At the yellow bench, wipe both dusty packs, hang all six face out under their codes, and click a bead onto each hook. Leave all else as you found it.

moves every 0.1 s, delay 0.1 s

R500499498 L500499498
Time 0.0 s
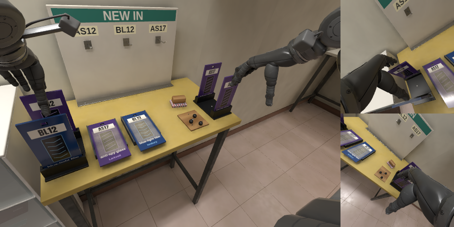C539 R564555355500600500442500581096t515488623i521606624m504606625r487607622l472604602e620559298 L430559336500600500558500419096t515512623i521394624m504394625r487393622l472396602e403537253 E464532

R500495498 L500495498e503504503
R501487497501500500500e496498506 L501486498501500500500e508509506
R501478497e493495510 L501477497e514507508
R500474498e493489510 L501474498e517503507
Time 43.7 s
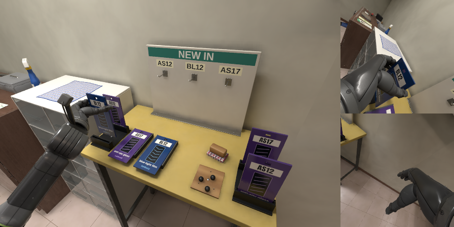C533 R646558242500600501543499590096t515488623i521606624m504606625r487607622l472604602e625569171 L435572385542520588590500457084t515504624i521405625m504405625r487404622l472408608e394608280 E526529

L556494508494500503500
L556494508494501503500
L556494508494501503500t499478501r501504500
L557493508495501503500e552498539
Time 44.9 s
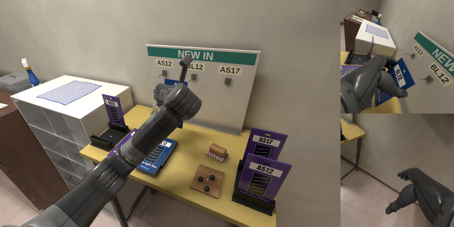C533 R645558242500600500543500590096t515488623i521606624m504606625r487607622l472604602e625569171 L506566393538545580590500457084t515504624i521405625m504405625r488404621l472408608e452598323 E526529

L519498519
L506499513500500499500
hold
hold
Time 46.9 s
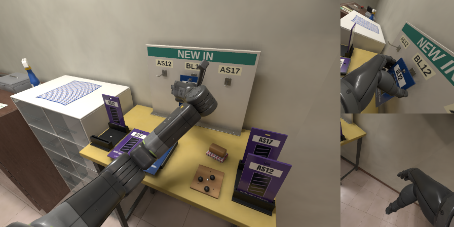C533 R645558242500600500543500590096t515488623i521606624m504606625r487607622l472604602e624569171 L519571413541531586590501457084t516504624i521405625m504405625r487404622l472408608e464594323 E526529

L504502512509500495500
L501501508506500497500
hold
L499499500
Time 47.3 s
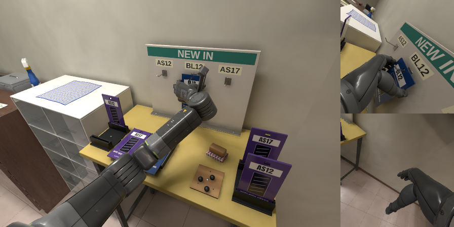C533 R645558242500600500543500590096t515488623i521606624m504606625r487607622l472604602e624569171 L521571417543520588590501457083t516504624i521405625m505405625r487404622l472408608e465594323 E526529

hold
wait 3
L497498498
hold
L498498499t499479501m500506500r500505501
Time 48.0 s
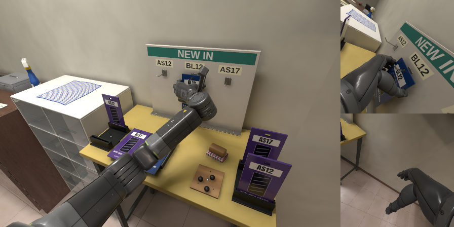C533 R645558242500600500543500590096t515488623i521606624m504606625r487607622l472604602e624569171 L521571417543520588590501456083t516504624i521405625m505405625r487404622l472408608e465594323 E526529

hold
hold
Lt499489502i500506501m500503500r500502500
Lt501500500i500499500m501500500r500500499
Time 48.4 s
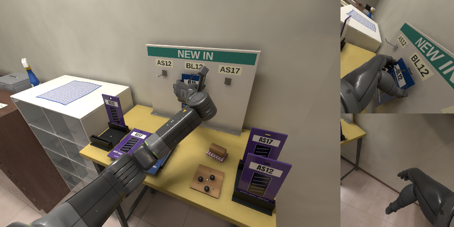C533 R645558242500600500543500590096t515488623i521606624m504606625r487607622l472604602e624569171 L521571417542520588590501457084t515504624i521406625m504406626r487404622l472408608e465594323 E526529

Lt500501500m500499500r500499500l500499500
Lt500501500i500498500m500498500r500498500l500498499
Lt500501500i500498500m500497500r500497500l500497499
Lt500501500i500498500m500497500r500497500l500497499
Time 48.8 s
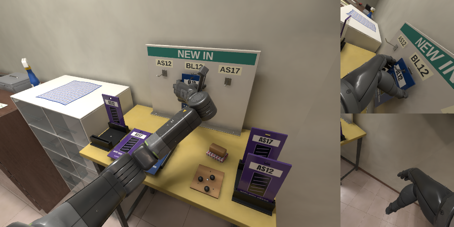C533 R645558242500600500543500590096t515488623i521606624m504606625r487607622l472604602e624569171 L521571417543520588590501457088t515507624i521403625m505404626r487403622l472407608e465594323 E526529

Lt500506499i500492499m500492500r500492500l499490495
Li500492499m500492500l499489494
Lt500503499r500495500l500492496
hold
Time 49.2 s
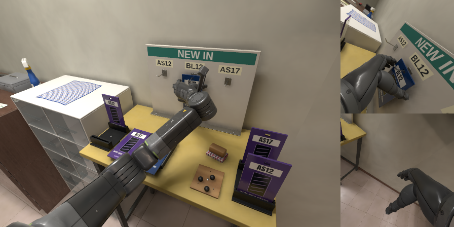C533 R645558242500600500543500590096t515488623i521606624m504606625r487607622l472604602e624569171 L521571417543520588590501457096t515512623i521395624m505396626r487395622l472401605e465594323 E526529

Lm499499500
hold
hold
hold
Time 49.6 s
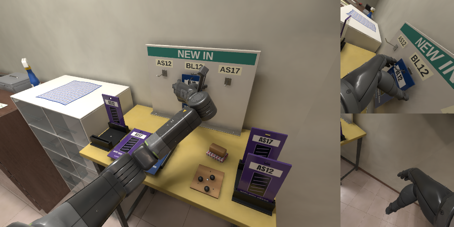C533 R645558242500600500543500590096t515488623i521606624m504606625r487607622l472604602e624569171 L521571417543520588590501457096t515512623i521394624m504394626r487393622l472396602e465594323 E526529

hold
hold
hold
hold
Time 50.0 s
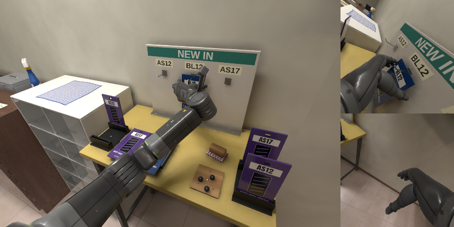C533 R645558242500600500543500590096t515488623i521606624m504606625r487607622l472604602e624569171 L521571417543520588590501457096t515512623i521394624m504394626r487393622l472396602e465594323 E526529

L497499497
L495499492
L490500483
L485500472
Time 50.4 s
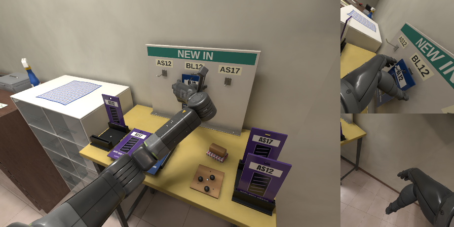C533 R645558242500600500543500590096t515488623i521606624m504606625r487607622l472604602e624569171 L520571416542520588590501457096t515512623i521394624m504394626r487393622l472396602e464595323 E526529

L480502465500500499500e477518491
L478502462e474518490
L471505466497500497500e472517490
L462508473493500493500e469517488
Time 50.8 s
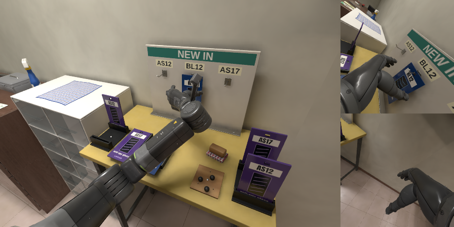C533 R645558242500600500543500590096t515488623i521606624m504606625r487607622l472604602e625569171 L513572403543519588590500456096t515512623i521394624m504394626r487393622l472396602e455602319 E526529

L454509479492500489500e467515486
L450509481492498487500e466515484
L449509482494497486500e467514482
L450508483496496486500e468513481
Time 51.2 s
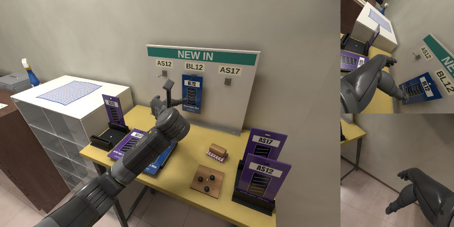C533 R645558242500600500543500590096t515488623i521606624m504606625r487607622l472604602e625569171 L499575394545522586589486457096t515512623i521394624m504394626r487393622l472396602e442609314 E526529

L450507483497495488500e467512479
L450506484498494491500e468510478
L449506488501495495500e463506475
L448506495504497501500e456501473
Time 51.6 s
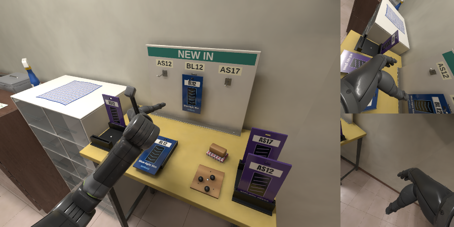C533 R645558242500600500543500590096t515488623i521606624m504606625r487607622l472604602e625569171 L476579385543519588587466465096t515512623i521394624m504394626r487393622l472396602e428614305 E526529

L448506504506499507500e451494473
L449507513506501511500e450488473
L451508519506503513500e453483474
L452509521506503514500e458481475
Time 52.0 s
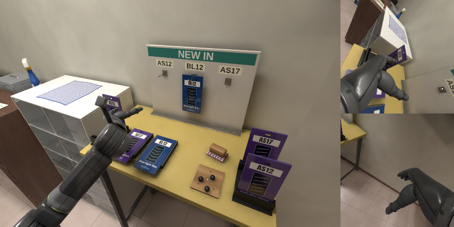C533 R645558242500600500543500590096t515488623i521606624m504606625r487607622l472604602e625569171 L455581386541515590590475464096t515512623i521394624m504394626r487393622l472396602e409612294 E526529

L451510521505504513500e464481476
L451510520505504512500e470483477
L461508515505503509500e480488483
L481504508
